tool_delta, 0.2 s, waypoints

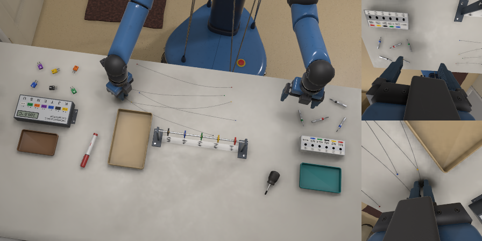R -210 1481 587, -1 100 -9, -62 -7 -78, 13. L 418 1303 499, 0 100 0, -97 0 25, 94. Camera 2278, 1 95 31, 100 -1 0

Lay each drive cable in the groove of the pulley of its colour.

R500500502500500500500 L500500500
